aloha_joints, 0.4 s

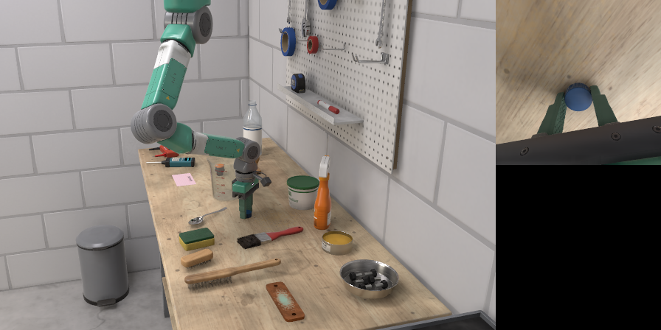R joints 38 -51 30 117 24 -72 -116, -97 -151 17, 0 0 -100, -77 64 0, 37. Torso joints 458. Base. Camera -1664 247 783, 91 -24 -35, -25 -97 -1
[0.668, -0.885, 0.518, 2.040, 0.416, -1.255, -2.029, 0.33, 0.458, 0.000, 0.000, 0.000]

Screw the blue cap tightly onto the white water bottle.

[0.670, -0.885, 0.518, 2.042, 0.416, -1.257, -2.029, 0.24, 0.501, 0.000, 0.000, 0.000]
